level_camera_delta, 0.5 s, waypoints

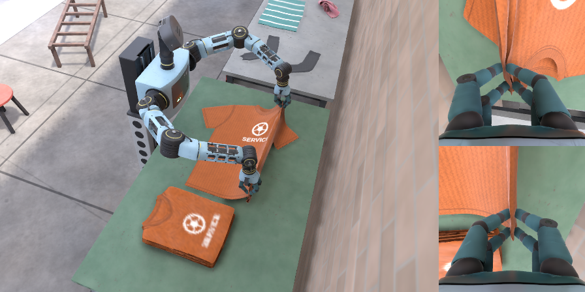R 192 1244 803, 14 99 -5, 93 -15 -34, 0, tips 19 -6 131, 19 10 131, -19 9 131, -19 -7 131. L 402 1245 1369, 14 99 -6, -93 15 34, 1, tips 18 -2 129, 19 -20 129, -19 -10 132, -19 7 131. Base. Camera 1366, 3 76 64, 100 -4 0

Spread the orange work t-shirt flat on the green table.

R520409493491501475500t500530478i500458466m500460466r500541465 L521409493491500475499t500477482i500539476m500545463r500458465 B501501500
